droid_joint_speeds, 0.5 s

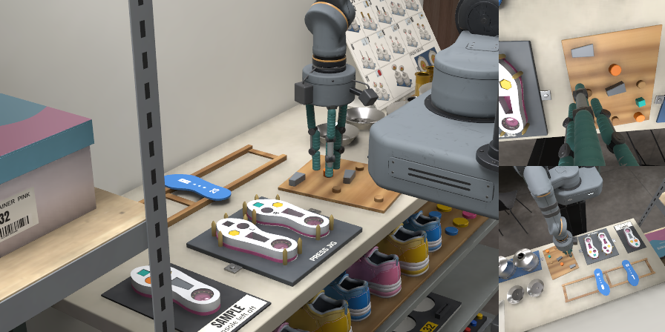R joints 75 -79 44 126 -2 12 -41, 399 -127 68, 0 0 -100, 66 -75 -1, 30. Torso joints 878. Camera -386 1154 740, 55 -73 -41, -80 -60 -2

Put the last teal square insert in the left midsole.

[0.38, 0.30, 0.04, -0.06, 0.01, 0.02, -0.93, 0.77, 0.002]
